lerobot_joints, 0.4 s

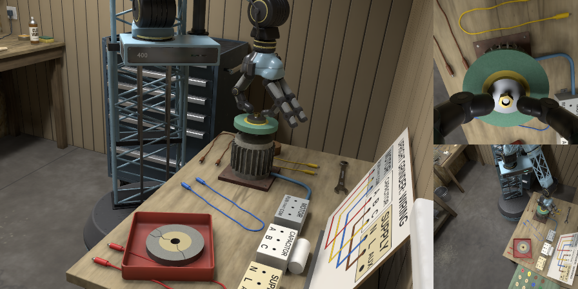R joints -9 32 14 112 -12 38 -7, 633 206 195, 1 0 -100, 79 61 0, 26, tips 0 -26 158, 30 125 157, 0 23 160, -30 125 157. Torso joints 565. Base. Camera 1642 -234 575, -87 28 -40, 28 96 7
{"j1.pos": -8.9, "j2.pos": 31.5, "j3.pos": 13.8, "j4.pos": 111.7, "j5.pos": -12.4, "j6.pos": 37.8, "j7.pos": -7.3, "grip.pos": 17, "thumb_x.pos": 0.0, "thumb_y.pos": -25.6, "thumb_z.pos": 157.8, "index_x.pos": 30.3, "index_y.pos": 124.7, "index_z.pos": 157.1, "middle_x.pos": 0.0, "middle_y.pos": 23.4, "middle_z.pos": 159.9, "ring_x.pos": -30.3, "ring_y.pos": 124.8, "ring_z.pos": 156.7, "t1.pos": 564.8, "forward.pos": 0.0, "left.pos": 0.0, "turn_left.pos": 0.0}

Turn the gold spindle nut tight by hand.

{"j1.pos": 0.7, "j2.pos": 33.6, "j3.pos": 26.1, "j4.pos": 111.6, "j5.pos": -22.6, "j6.pos": 39.7, "j7.pos": -47.2, "grip.pos": 17, "thumb_x.pos": 0.0, "thumb_y.pos": -26.0, "thumb_z.pos": 157.9, "index_x.pos": 30.3, "index_y.pos": 124.7, "index_z.pos": 157.2, "middle_x.pos": 0.0, "middle_y.pos": 23.5, "middle_z.pos": 159.8, "ring_x.pos": -30.3, "ring_y.pos": 124.5, "ring_z.pos": 157.5, "t1.pos": 564.8, "forward.pos": 0.0, "left.pos": 0.0, "turn_left.pos": 0.0}
